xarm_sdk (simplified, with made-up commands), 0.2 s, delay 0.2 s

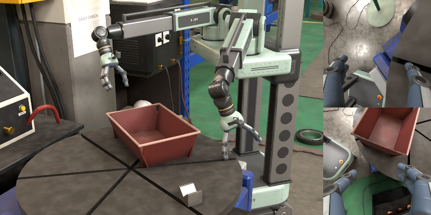R 642 138 185, -20 47 -86, 82 56 12, 90, tips 0 -54 145, 12 53 147, -12 53 147. L 257 600 37, -34 17 -92, 94 8 -33, 126, tips 0 73 146, 12 -74 147, -12 -74 147. Camera 912 1860 739, -25 -90 -36, -96 27 -2
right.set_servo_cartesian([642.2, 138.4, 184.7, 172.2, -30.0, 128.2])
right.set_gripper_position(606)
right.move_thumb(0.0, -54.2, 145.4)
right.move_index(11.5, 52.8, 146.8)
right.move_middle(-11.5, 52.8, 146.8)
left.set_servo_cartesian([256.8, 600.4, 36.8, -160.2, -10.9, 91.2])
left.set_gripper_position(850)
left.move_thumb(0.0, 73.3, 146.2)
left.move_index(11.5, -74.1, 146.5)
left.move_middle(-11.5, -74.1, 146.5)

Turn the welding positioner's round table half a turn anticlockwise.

right.set_servo_cartesian([642.3, 138.3, 184.5, 172.1, -30.0, 128.2])
right.set_gripper_position(607)
right.move_thumb(0.0, -54.4, 145.4)
right.move_index(11.5, 53.4, 146.7)
right.move_middle(-11.5, 53.4, 146.8)
left.set_servo_cartesian([260.1, 486.6, 32.3, -158.6, -1.7, 94.7])
left.set_gripper_position(771)
left.move_thumb(0.0, 65.6, 148.4)
